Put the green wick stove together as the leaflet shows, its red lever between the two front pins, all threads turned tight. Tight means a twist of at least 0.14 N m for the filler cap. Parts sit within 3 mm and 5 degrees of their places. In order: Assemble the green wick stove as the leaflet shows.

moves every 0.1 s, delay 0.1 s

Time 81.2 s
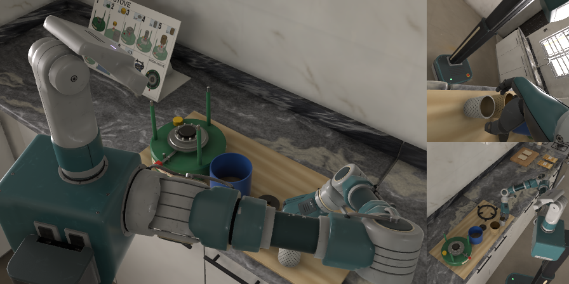C543 R550760446493596528403500476073t515503625i523591626m506591625r490540566l479539560e569673373

R499523499
R498520499
R499514499
R499507499
hold
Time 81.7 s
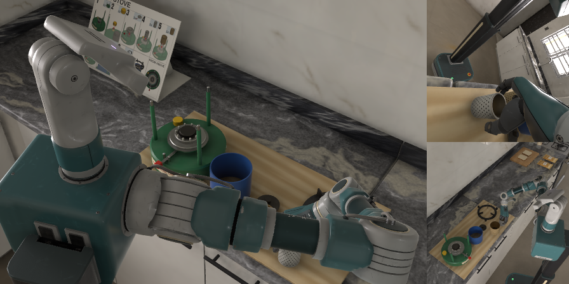C543 R550770446493596528403500476073t515503625i523591626m506591625r490540566l479539560e569678376

hold
R498499500t500501500i500499500m500497500
Rt500506500i500493500m500492500
Rt500510500i500490500m500488500
Rt500510500i500490500m500488500
Rt500509500i500490500m500489500
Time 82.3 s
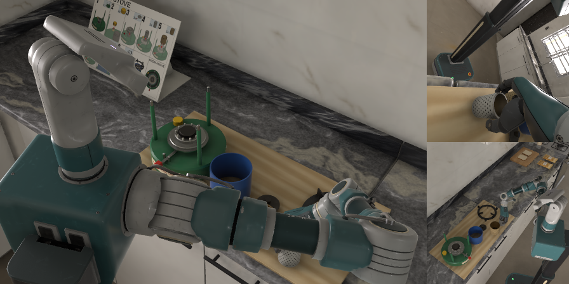C543 R550770447493596528403500476058t515510625i523583626m506582625r490540566l479539560e569678376

Rt500509500i500495500m500495500
Rt500499500i500500499m500499500
Rt501508499i500497499m500497499r500500499l500500499
Rt501516498i499493499m500492498r500500497l501500497
Rt502522497i499490499m500489497
Rt501520497i499490499r500500497
